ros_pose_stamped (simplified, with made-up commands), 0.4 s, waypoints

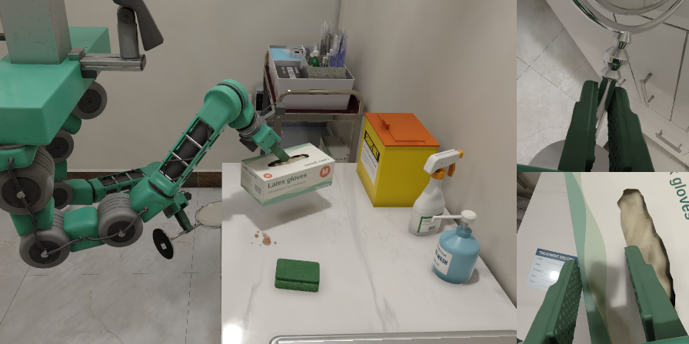R 568 -49 1063, 59 32 -74, 47 -88 -1, 39. L 302 246 587, 50 -55 -67, 45 -50 74, 11. Base. Camera 416 -1122 1647, 8 86 -51, 100 -7 4
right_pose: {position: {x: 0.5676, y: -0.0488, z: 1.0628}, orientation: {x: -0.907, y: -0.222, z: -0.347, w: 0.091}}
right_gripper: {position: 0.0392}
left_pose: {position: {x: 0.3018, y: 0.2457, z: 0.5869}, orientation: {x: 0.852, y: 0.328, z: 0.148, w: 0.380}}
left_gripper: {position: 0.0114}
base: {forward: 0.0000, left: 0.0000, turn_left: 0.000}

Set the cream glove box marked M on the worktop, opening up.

right_pose: {position: {x: 0.6465, y: -0.1901, z: 1.0572}, orientation: {x: -0.927, y: -0.102, z: -0.358, w: 0.039}}
right_gripper: {position: 0.0334}
left_pose: {position: {x: 0.3025, y: 0.2460, z: 0.5880}, orientation: {x: 0.852, y: 0.328, z: 0.148, w: 0.380}}
left_gripper: {position: 0.0000}
